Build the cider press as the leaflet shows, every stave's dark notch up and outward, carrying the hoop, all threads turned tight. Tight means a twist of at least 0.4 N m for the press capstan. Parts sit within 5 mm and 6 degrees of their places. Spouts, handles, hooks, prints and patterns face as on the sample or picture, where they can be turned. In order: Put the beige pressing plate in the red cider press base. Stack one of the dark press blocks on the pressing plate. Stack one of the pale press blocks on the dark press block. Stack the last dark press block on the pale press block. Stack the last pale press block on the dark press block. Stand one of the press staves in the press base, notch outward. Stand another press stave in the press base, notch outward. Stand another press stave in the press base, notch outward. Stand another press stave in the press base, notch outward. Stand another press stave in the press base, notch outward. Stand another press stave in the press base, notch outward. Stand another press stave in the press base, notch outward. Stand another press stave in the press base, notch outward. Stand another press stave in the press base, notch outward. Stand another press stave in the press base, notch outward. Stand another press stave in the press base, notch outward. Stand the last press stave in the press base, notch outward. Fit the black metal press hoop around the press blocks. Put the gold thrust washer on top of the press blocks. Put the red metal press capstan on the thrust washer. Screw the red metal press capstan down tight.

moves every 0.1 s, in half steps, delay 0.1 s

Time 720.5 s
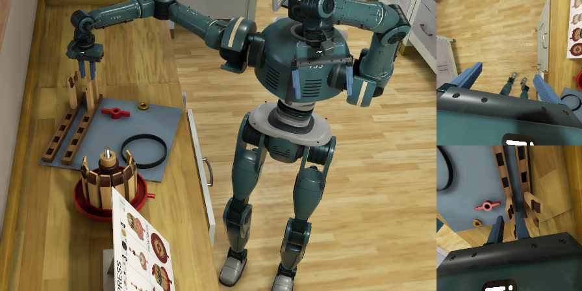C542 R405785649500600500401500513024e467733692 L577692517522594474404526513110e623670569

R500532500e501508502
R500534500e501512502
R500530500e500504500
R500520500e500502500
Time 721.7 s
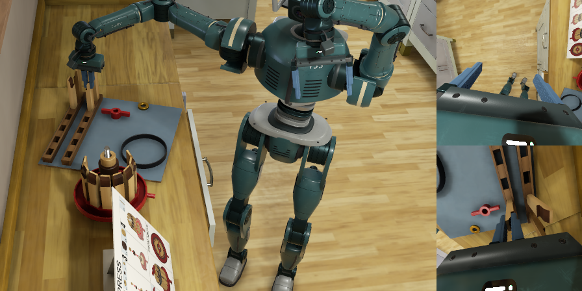C542 R405794649500600500401500514010e467734692 L577692517522594474404526513110e623671569

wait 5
R501500502
hold
hold
hold
R500490500
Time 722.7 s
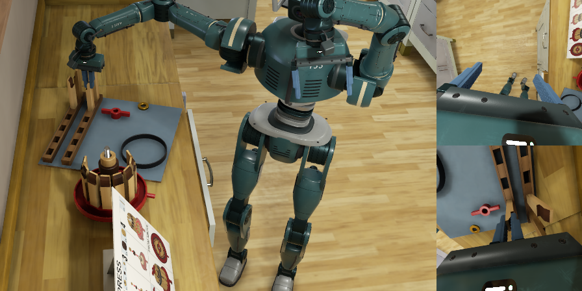C542 R405794649500600499401500514009e467734692 L577692517522594474404526513110e623671569

R500476500
R500460500
R501446497
R503442485500502500500
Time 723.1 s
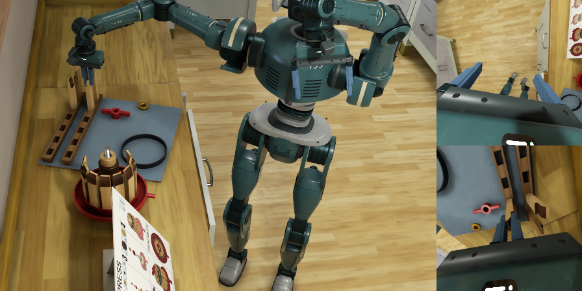C542 R405790649500600500401500514009e467734692 L577692517522594474404526513110e623671569

R506446462500504500500
R512460428500508500500
R515474399500510500500
R518484383500512500500
